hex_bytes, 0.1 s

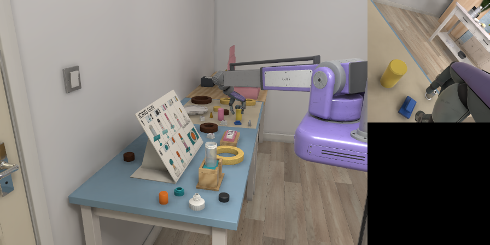R 300 522 1733, 0 100 -1, 100 0 8, 18, tips 15 22 122, 15 73 123, 7 36 87, -8 32 78, -18 32 71. Base. Camera 597, -1 32 95, 100 2 0

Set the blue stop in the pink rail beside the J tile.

8097FE833800800800CF3800800800800800800800800800800800800800800800800800800
